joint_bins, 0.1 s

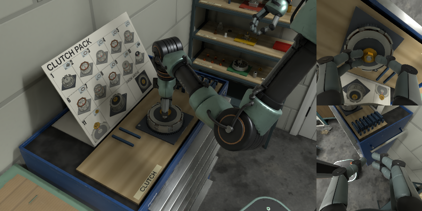R joints 13 13 102 59 -100 24, 490 -139 171, 9 70 -71, 99 -13 0, 12, tips 0 -15 145, 12 14 147, -12 14 146. L joints -1 32 105 33 -102 -32, 412 382 66, 0 0 -100, -76 65 0, 24, tips 0 21 130, 12 -20 131, -12 -20 131. Torso joints 943. Base. Camera -171 842 757, 60 -44 -67, -59 -81 1

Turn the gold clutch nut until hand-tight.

128 128 128 128 128 128 24 128 128 128 128 128 128 128 128 128 128 128 128 128 128 128 49 128 128 128 128 128 128 128 128 128 128 128 128 128
